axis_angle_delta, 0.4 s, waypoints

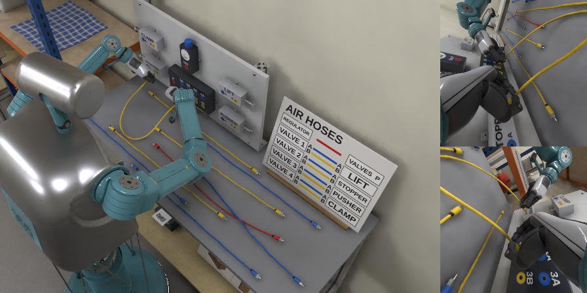R 584 135 104, 44 12 -89, 8 98 17, 0, tips 19 38 107, 19 54 109, 6 45 63. L 580 317 113, 44 0 -90, -8 100 -4, 0, tips 19 -37 107, 19 -54 109, 7 -45 63. Base. Camera -204 -852 1337, 46 44 -77, 69 -72 0

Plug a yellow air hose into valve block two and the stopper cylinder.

right position: 0.8 -0.2 0.1; thumb: -0.1 0.5 -0.2; index: 0.1 -0.5 -0.3; middle: 0.0 0.0 0.0
left position: 0.0 0.0 0.0; thumb: 0.0 -0.5 -0.2; index: 0.1 0.6 -0.3; middle: 0.0 0.0 0.0
base: 0.0 0.0 0.0
